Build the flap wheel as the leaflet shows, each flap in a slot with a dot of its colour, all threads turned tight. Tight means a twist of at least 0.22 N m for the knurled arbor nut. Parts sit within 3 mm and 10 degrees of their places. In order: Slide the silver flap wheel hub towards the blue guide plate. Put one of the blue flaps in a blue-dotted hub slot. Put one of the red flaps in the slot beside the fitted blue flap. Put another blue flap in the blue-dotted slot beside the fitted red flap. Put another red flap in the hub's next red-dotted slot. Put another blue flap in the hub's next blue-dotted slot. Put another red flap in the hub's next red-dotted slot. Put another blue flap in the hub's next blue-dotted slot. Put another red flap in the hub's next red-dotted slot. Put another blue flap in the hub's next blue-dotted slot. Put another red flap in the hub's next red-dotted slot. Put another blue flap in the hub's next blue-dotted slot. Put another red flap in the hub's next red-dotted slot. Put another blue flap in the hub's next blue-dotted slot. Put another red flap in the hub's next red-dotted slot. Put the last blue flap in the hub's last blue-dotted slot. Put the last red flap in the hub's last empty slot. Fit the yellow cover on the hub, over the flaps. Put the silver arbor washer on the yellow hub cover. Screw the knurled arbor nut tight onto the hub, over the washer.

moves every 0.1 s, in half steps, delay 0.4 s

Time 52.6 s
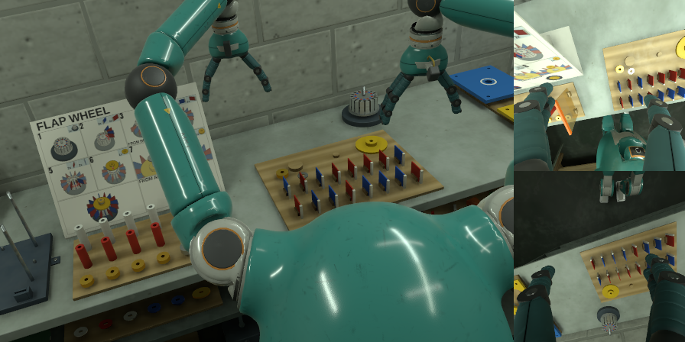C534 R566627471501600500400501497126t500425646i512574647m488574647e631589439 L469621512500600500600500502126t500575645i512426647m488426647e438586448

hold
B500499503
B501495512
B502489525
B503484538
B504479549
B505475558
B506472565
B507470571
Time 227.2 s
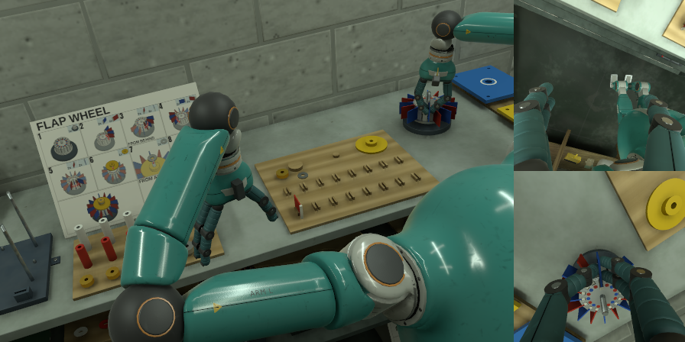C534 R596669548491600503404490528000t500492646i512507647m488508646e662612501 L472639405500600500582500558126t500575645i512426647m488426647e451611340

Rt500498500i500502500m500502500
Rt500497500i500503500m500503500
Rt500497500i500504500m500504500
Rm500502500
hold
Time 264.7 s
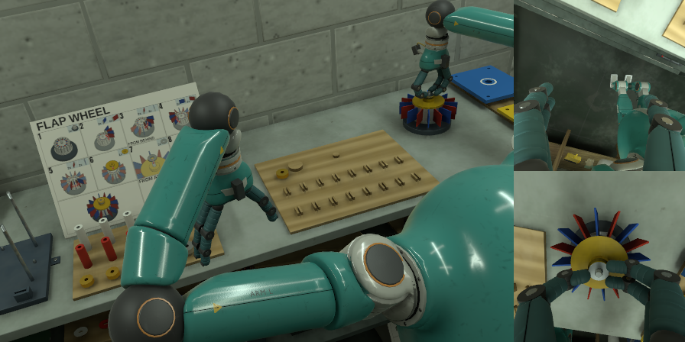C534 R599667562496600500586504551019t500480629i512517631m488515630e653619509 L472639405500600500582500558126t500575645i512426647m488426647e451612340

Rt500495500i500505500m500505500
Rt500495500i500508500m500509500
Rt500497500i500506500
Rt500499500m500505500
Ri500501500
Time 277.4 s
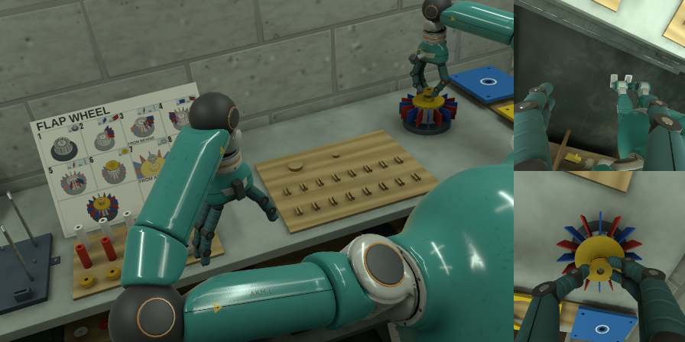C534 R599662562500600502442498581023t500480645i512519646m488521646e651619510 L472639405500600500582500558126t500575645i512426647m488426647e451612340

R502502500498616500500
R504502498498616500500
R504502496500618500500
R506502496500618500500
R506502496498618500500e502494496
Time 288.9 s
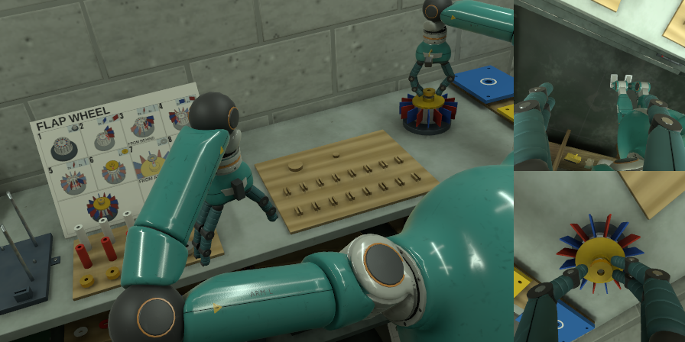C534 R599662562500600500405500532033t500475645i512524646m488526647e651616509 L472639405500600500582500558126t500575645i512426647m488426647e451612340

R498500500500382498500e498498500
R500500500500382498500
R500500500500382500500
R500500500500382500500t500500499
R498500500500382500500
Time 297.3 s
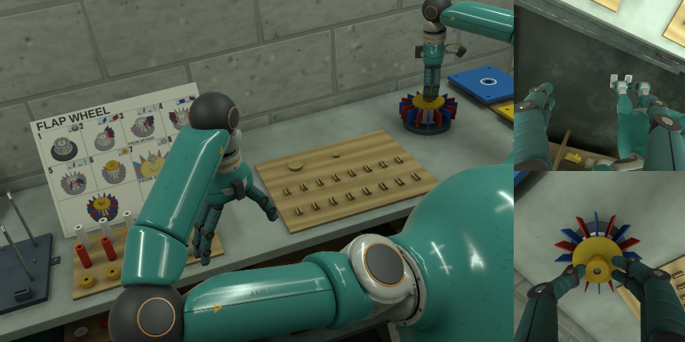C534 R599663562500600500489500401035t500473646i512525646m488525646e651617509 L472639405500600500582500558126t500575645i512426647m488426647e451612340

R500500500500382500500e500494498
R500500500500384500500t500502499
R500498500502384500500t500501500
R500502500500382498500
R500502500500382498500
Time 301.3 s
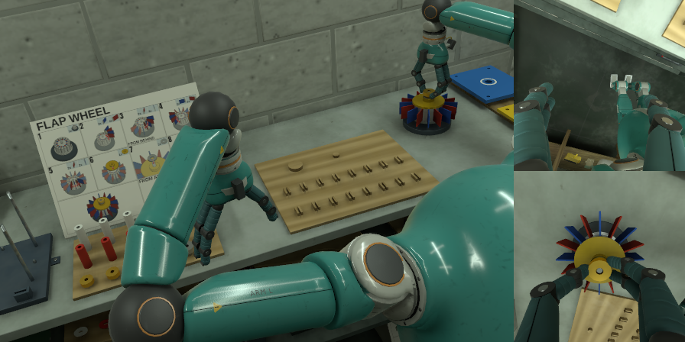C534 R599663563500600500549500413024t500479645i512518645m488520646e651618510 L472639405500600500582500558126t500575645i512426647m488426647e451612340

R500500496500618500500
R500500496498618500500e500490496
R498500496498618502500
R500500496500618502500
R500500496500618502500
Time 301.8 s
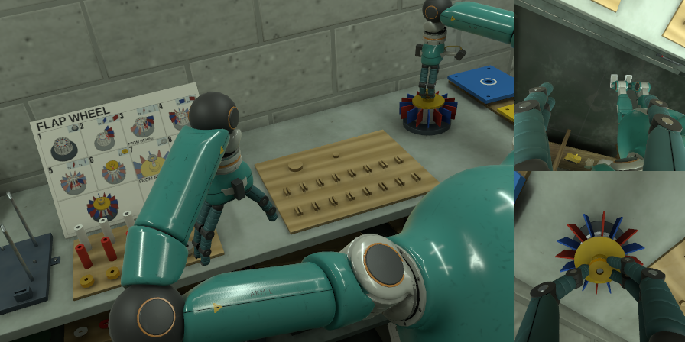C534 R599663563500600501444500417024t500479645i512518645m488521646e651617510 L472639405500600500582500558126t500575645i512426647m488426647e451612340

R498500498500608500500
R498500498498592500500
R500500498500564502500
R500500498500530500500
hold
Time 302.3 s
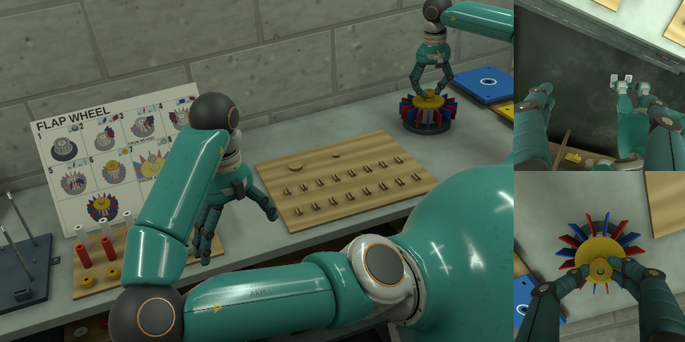C534 R599663562500600500401500512024t500480644i512519646m488522646e651616509 L472639405500600500582500558126t500575645i512426647m488426647e451612340

hold
Rt500510496i500493498m500490497
Rt500503499i500498499m500497499
Rt500499500i500501500m500501500
Rt500498500i500502500m500502500
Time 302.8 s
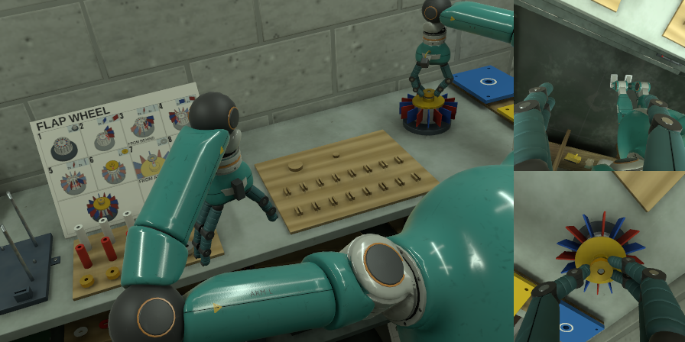C534 R599663562500600500412500548024t500480644i512520646m488522646e651616509 L472639405500600500582500558126t500575645i512426647m488426647e451612340

Rt500497500i500503500m500503500
Rm500502500
hold
Rt500498500i500502500m500499500
R500500500500494500500t500498501m500499500
R500500500500468500500t500498501
R500500500500438500500i500501501
R500500500500410500500t500499500
R500500500500392500500e500498500
R500500500500384500500
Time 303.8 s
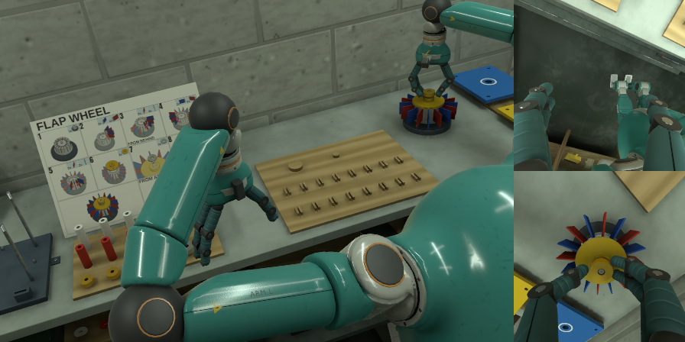C534 R599663562500600500412500547032t500475645i512524646m488525647e651616509 L472639405500600500582500558126t500575645i512426647m488426647e451612340

R498498500500384500500m500501500
R500500500500384498500
R500500502502382498500
R498500500500382500500e498496500
R498500500500384500500
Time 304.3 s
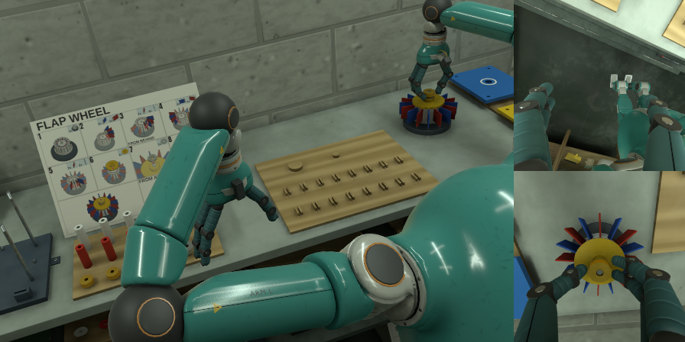C534 R599663562500600500406500465034t500474645i512525647m488525647e651617509 L472639405500600500582500558126t500575645i512426647m488426647e451612340

R498500500500384500500
R500500500500382498500
R500500500502382498500
R500500500502382500500t500501500
R500500498500384500500
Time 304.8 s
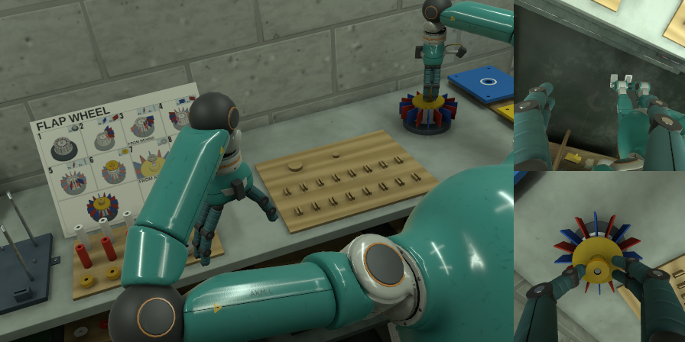C534 R599663562500600500488500401036t500473645i512525647m488526647e651617510 L472639405500600500582500558126t500575645i512426647m488426647e451612340

R500500500500384498500e498496500
R500500500500382498500
R500498500500386500500i500499500m500499500
R500500500500400500500t500504499i500496499m500497499
R500500500500420500500t500503500i500496500m500497500
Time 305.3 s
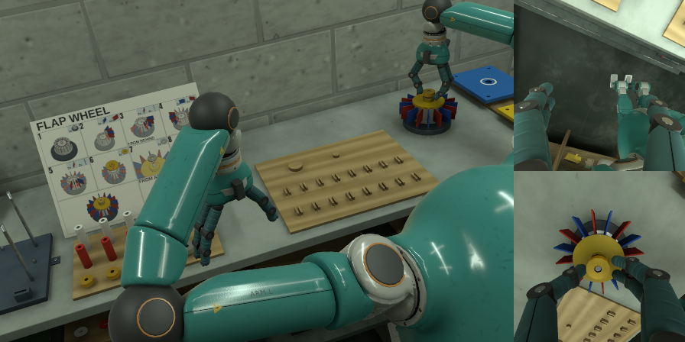C534 R599663562500600500583500444035t500473645i512525647m488526647e651618510 L472639405500600500582500558126t500575645i512426647m488426647e451612340

R500500500500454500500t500511500i500489500m500489500
Rt500511500i500492500m500489500
R500500500500498500500t500504498i500496498m500498499
R500502500t500513494i500488495m500493496
Rt500522489i500481492m500485493
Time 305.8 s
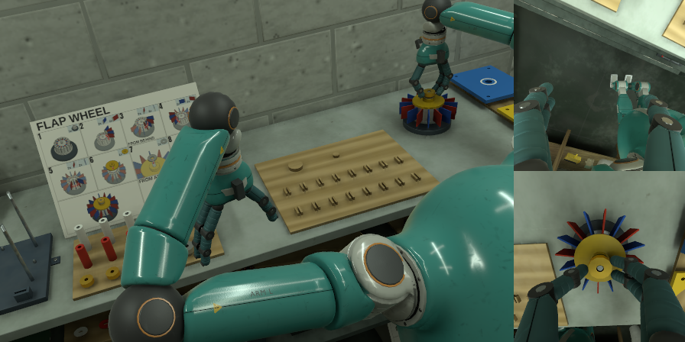C534 R599663562500600500593500536031t500476645i512523647m488524646e651618510 L472639405500600500582500558126t500575645i512426647m488426647e451612340

R500500500500506500500t500517493i500485495m500489496
R500500500500530500500t500518493i500483494m500488496
R500500502500560500500
R500500502500586500500
R502500502500604500500e500494498
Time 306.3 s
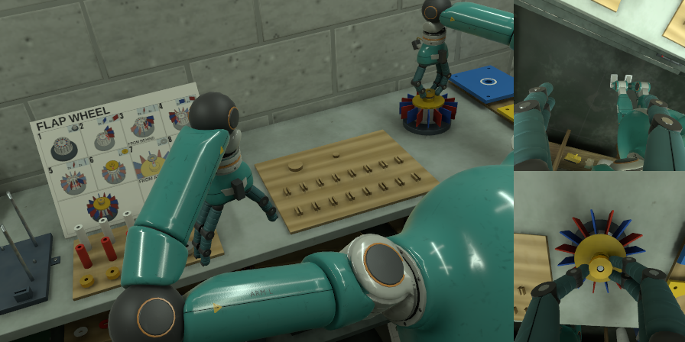C534 R599663562500600500591500542024t500479645i512521647m488519646e651619510 L472639405500600500582500558126t500575645i512426647m488426647e451612340

R502500502500610500500t500521491i500481493m500486495
R504500500500612502500t500523490i500480493m500484495
R504500500500612502500t500526488i500478491m500483494
R504500500500612500500
R506500500498612500500e500494498
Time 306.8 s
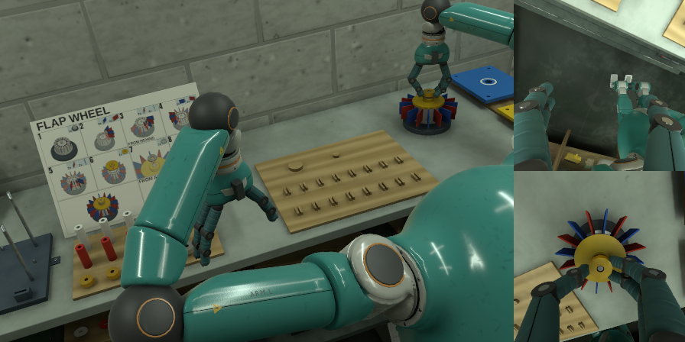C534 R598663562500600500599500483024t500479645i512521647m488519646e651618510 L472639405500600500582500558126t500575645i512426647m488426647e451612340

R506500498498608500500
R506500498500596500500
R506500496500580500500
R506500496498562500500
R506500494498550500500
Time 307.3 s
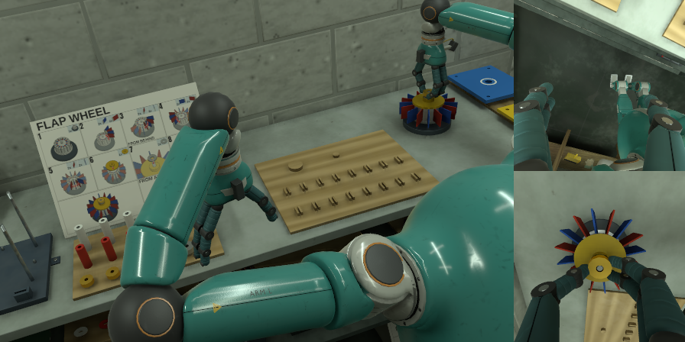C534 R598663563500600500535500406023t500479645i512520646m488518646e651618510 L471639405500600500582500558126t500575645i512426647m488426647e451612340

R506500494500552500500
R506500494500560500500
R506500492498564500500
R506500492498566500500e502492496
R504500492498566500500
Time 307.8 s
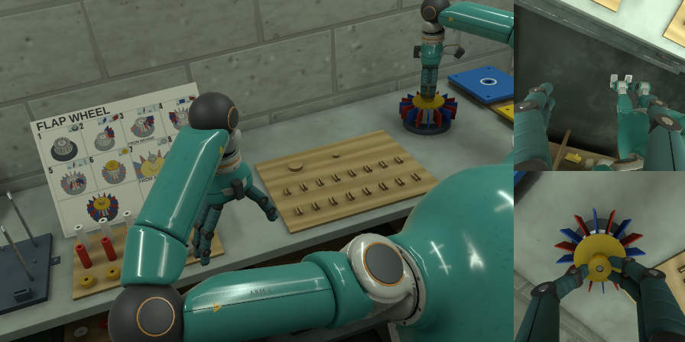C534 R598663563500600500467500406023t500479645i512520646m488518646e650618510 L471639405500600500582500558126t500575645i512426647m488426647e451612340

R502498496500564500500i500482493m500482493
R500500498498556500500
R500500498498544500500
R500498498500526500500
hold
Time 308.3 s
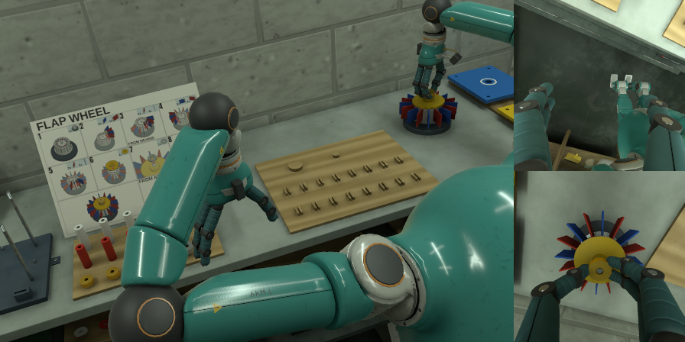C534 R599663563500600501420500440022t500479645i512517646m488520646e651617509 L472639405500600500582500558126t500575645i512426647m488426647e451612340

hold
hold
hold
hold
R498498498
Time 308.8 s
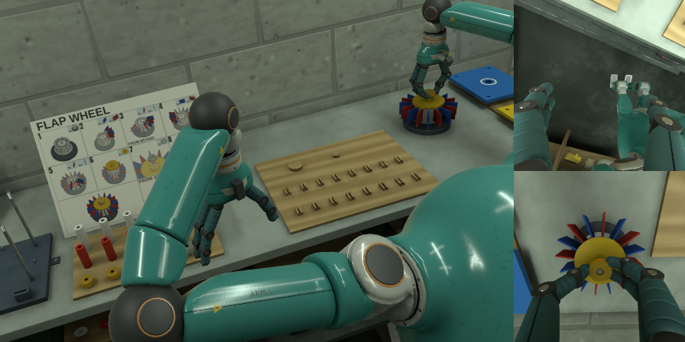C534 R599663563500600500405500468022t500479645i512517646m488520646e651617509 L472639405500600500582500558126t500575645i512426647m488426647e451612340

hold
Ri500484494m500480493
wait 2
R498498498500516500500
R498498498500530500500
R498498498500534500500
R498498498500532500500
R498498500500520502500
R498498500
R498498500500504500500
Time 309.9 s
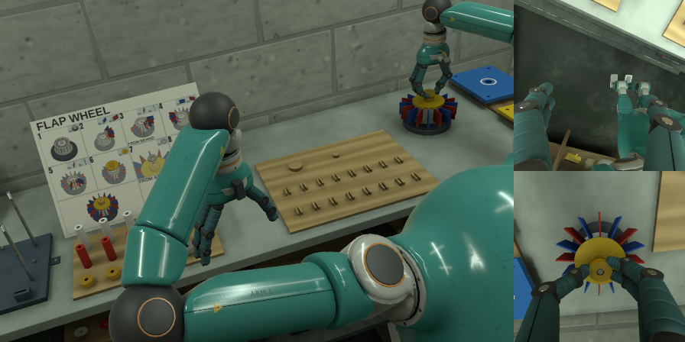C534 R599663562500600500402500480022t500479645i512517646m488521646e651617509 L472639405500600500582500558126t500575645i512426647m488426647e451612340

hold
Rt500520492i500488496m500484494
Rt500507498i500496499m500494499
Rt500499500i500501500m500501500
Rt500498500i500502500m500502500
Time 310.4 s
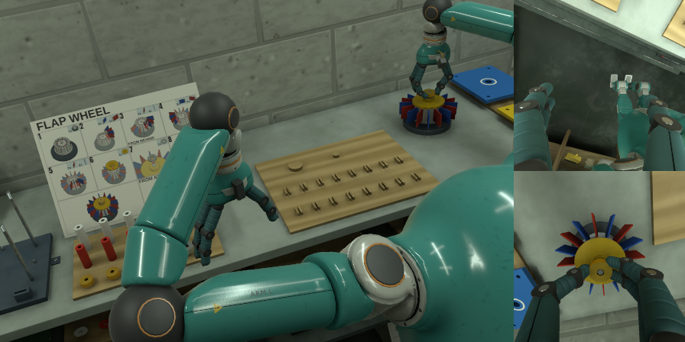C534 R599663562500600500400500491022t500479645i512517646m488521646e651617509 L472639405500600500582500558126t500575645i512426647m488426647e451612340

Rt500498500i500503500m500503500
Rt500497500i500504500m500504500
Rt500495500i500509500m500505500
Rt500494500
Rt500497500
Ri500502500
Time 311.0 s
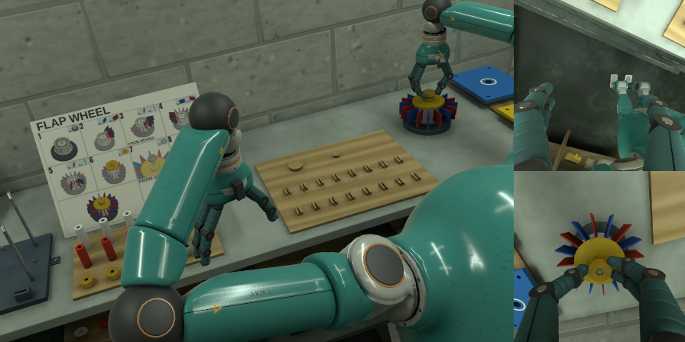C534 R599663562500600500400500492029t500475645i512520646m488524647e651617509 L472639405500600500582500558126t500575645i512426647m488426647e451612340

Rt500497500i500505500m500504500
R500494500t500491500i500510500m500510500
R500486500t500491500
R500470500
R506454498
R524446493
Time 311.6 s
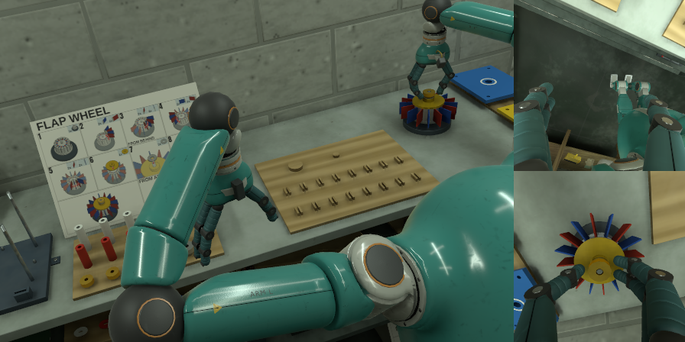C534 R599663562500600500400500492042t500470646i512529646m488529647e651617509 L472639405500600500582500558126t500575645i512426647m488426647e451612340

R545446487
R565452482
R571464480
R553478485
R531492492
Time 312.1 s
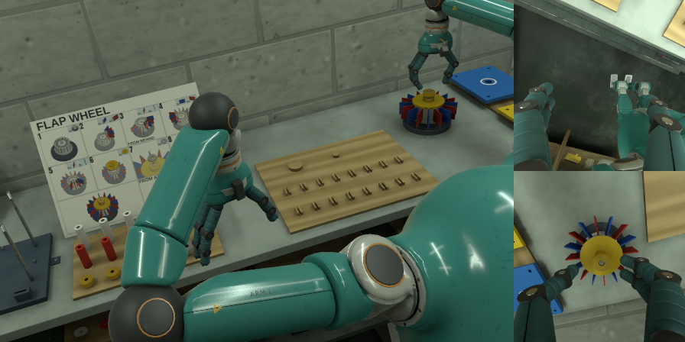C534 R601654562500600500400500492059t500461645i512537646m488538647e651615509 L472639405500600500582500558126t500575645i512426647m488426647e451612340

R512500499
R504500500
R500500500
hold
hold
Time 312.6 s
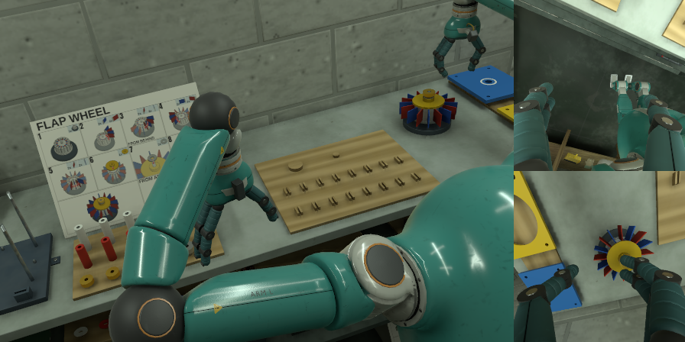C534 R615646558500600501400500492060t500461645i512538646m488538647e660614503 L472639405500600500582500558126t500575645i512426647m488426647e451612340

hold
hold
R500502500
hold
hold
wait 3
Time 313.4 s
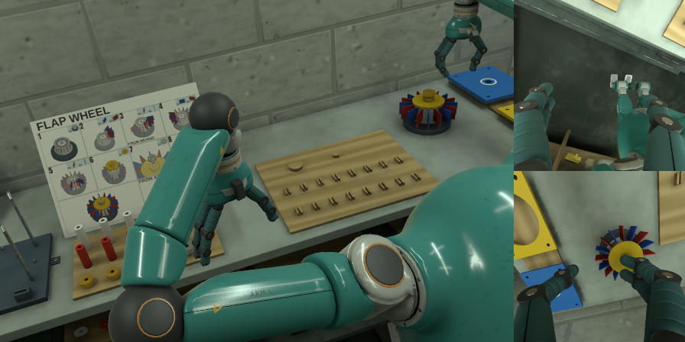C534 R616646558500600500400500492060t500461645i512538646m488538647e660614503 L472639405500600500582500558126t500575645i512426647m488426647e451612340

hold
hold
hold
hold
hold
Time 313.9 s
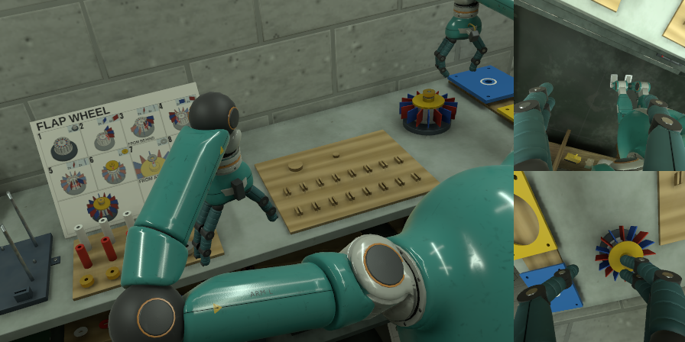C534 R616646558500600500400500492060t500461645i512538646m488538647e660614503 L472639405500600500582500558126t500575645i512426647m488426647e451612340

hold
hold
hold
hold
hold
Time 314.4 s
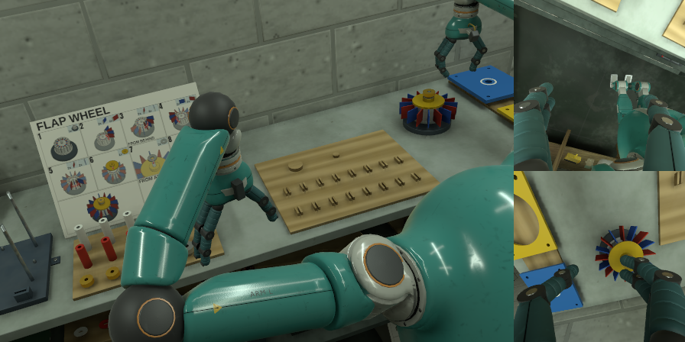C534 R616646558500600500400500492060t500461645i512538646m488538647e660614503 L472639405500600500582500558126t500575645i512426647m488426647e451612340

done
